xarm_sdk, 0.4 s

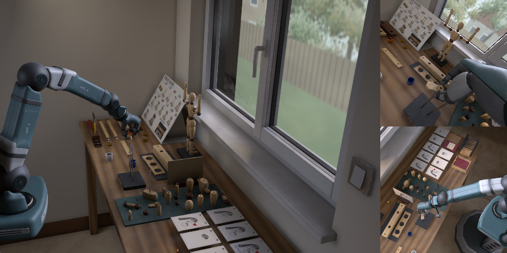R 487 372 222, -6 20 -98, 92 40 2, 8, tips 15 29 125, 16 60 125, 6 45 64. Base. Camera 342 -1376 1004, 21 90 -39, 98 -21 4
arm.set_servo_cartesian([486.7, 371.7, 221.5, 178.6, -12.1, 113.7])
arm.set_gripper_position(69)
arm.move_thumb(15.2, 29.4, 124.6)
arm.move_index(15.5, 59.9, 125.4)
arm.move_middle(6.5, 44.6, 63.5)
base.move(0.0, 0.0, 0.0)

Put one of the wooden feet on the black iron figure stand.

arm.set_servo_cartesian([486.2, 372.6, 214.5, 178.8, -12.0, 113.7])
arm.set_gripper_position(0)
arm.move_thumb(17.1, 40.4, 121.6)
arm.move_index(16.6, 50.9, 122.4)
arm.move_middle(6.5, 45.3, 62.7)
